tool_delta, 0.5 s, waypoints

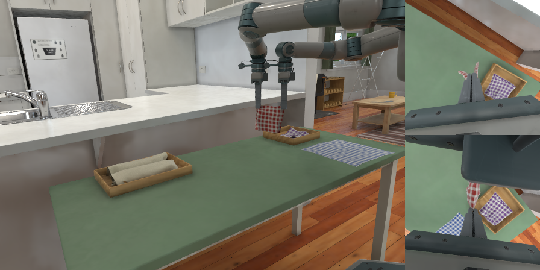R 379 219 1311, 1 100 4, 34 -4 94, 2. L 264 218 1353, 1 100 4, 34 -4 94, 2. Base. Camera 413, -1 25 97, 100 5 0

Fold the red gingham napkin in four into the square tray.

R492564503495501476499 L491538501496501476501 B500500500
